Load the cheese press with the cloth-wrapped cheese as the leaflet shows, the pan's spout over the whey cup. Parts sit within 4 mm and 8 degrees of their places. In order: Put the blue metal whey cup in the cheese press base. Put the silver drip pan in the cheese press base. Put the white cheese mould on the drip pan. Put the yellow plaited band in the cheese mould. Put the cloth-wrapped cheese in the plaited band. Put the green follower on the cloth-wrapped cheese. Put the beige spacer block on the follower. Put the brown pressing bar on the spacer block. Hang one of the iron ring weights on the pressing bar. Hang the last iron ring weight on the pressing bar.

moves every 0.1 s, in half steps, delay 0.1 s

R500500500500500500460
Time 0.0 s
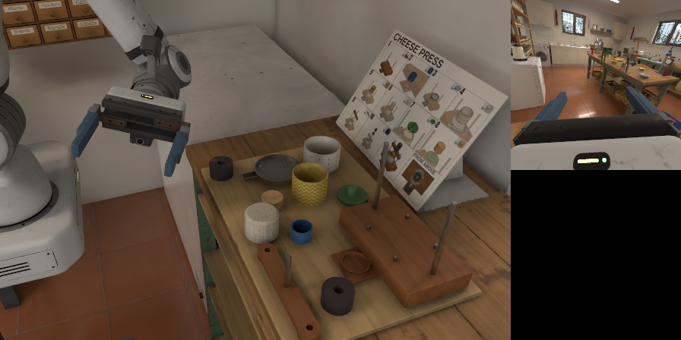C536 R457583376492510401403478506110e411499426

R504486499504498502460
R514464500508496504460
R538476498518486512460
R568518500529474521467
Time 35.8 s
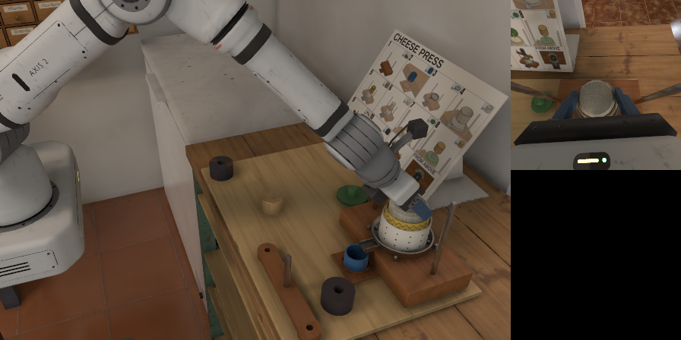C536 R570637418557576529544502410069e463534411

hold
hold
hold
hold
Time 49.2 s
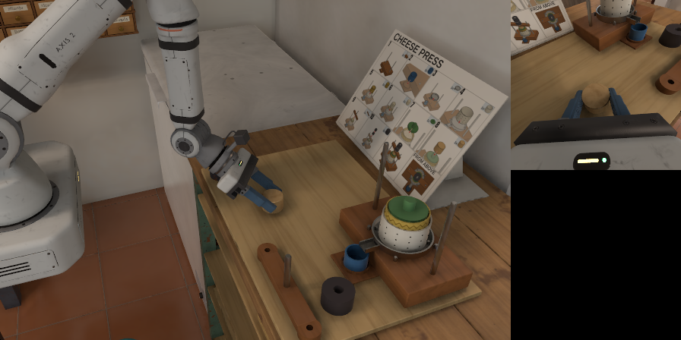C536 R510662452577561480475500403047e455534459

R548432464500502500500
R567434452500504500500
R575436446500504500500
R576438445502504499500
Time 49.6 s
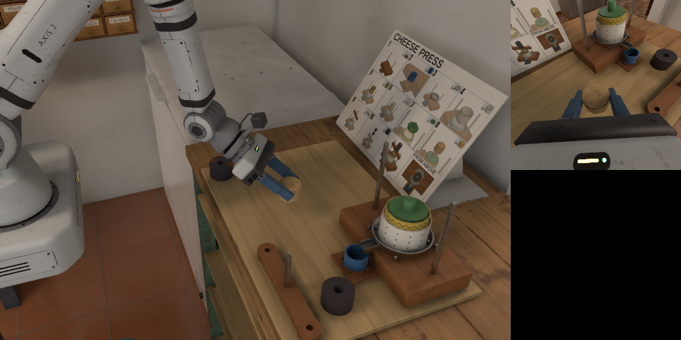C536 R520648444576561479473500404047e450524449

R578440447
R576440448500504500500
R576440448
R578442447499504498500
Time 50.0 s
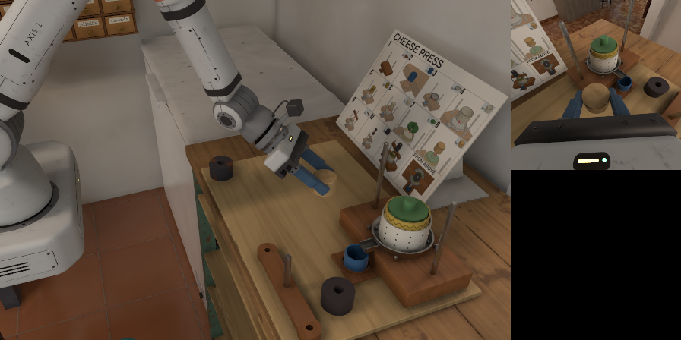C536 R536636434576562478471501404047e447519438

R579446446501504497500
R584452450
R588460452500502500500
R590476458500504500500
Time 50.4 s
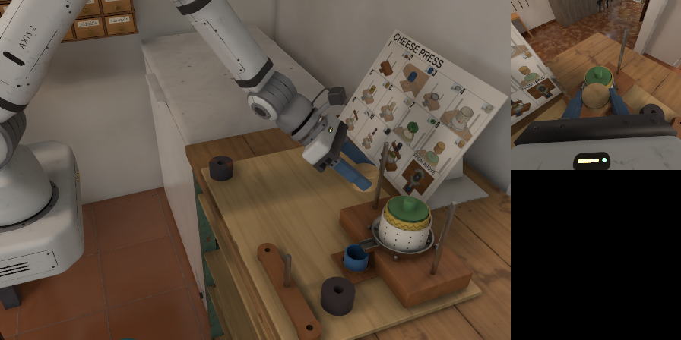C536 R553626424576561476469501405047e448519431

R586492463
R568508475
R544516482
R520514494
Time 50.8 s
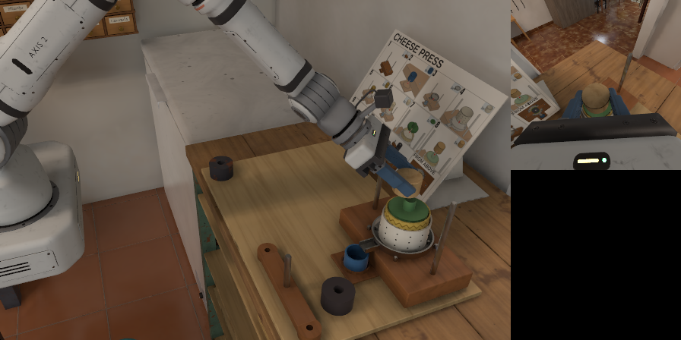C536 R569625417575561475468501405047e456525427

hold
hold
hold
hold
R501506497
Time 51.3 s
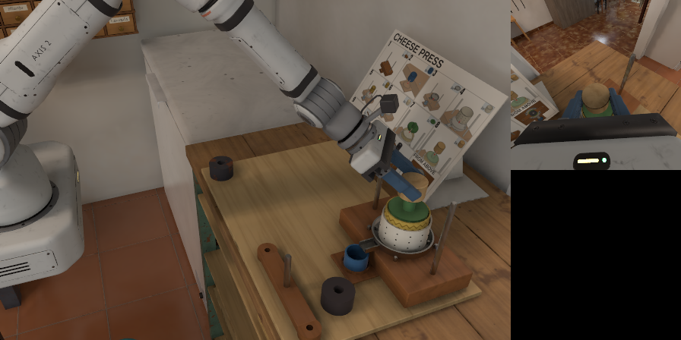C536 R571627417575561475468501405047e458527427

R501512497
R501516497
R500516500
R500518500
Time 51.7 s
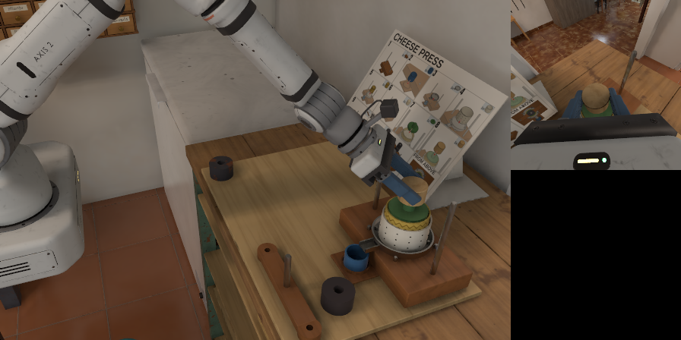C536 R571629416575561475468501405047e459528427

R500520500
R500518500
R500516500
R500512500
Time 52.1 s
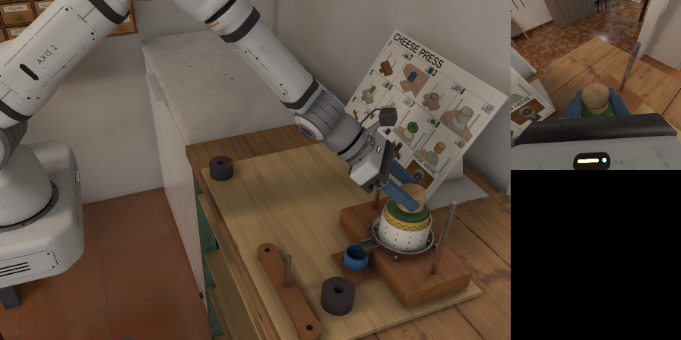C536 R571633416575561475468501405047e461531427

R500508500500502500511
hold
hold
hold
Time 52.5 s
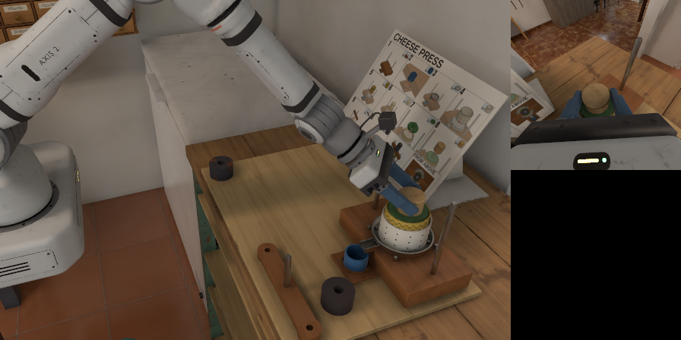C536 R571634416575561475467501406056e462532427

hold
hold
R499472498
R495444493500502500500
R478424481498506501500
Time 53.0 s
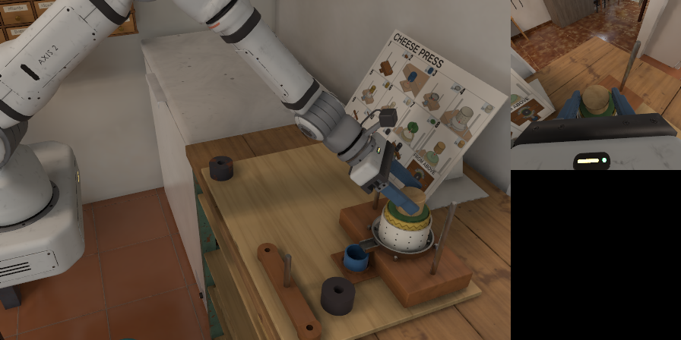C536 R571633416575561475467501406058e461531427

R456432467496508505476
R434466453495512506500
R417504443493514507500
R410534443492514506500
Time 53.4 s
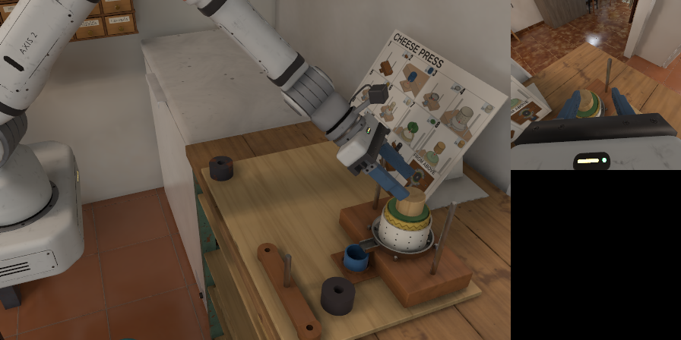C536 R561621409572562468461498408054e452521425

R408542447492514503500
R407544452496512501500
R406542458496510498500
R401540466498508497500
